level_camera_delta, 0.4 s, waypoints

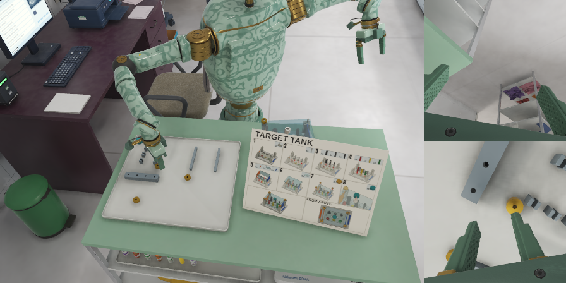R -289 994 833, 1 100 -2, -54 2 84, 40. L 602 825 1210, 19 92 -34, 87 0 49, 110. Base. Camera 1056, -6 73 68, 100 8 0

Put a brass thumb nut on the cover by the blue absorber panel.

R495515505500498500500 L500500500
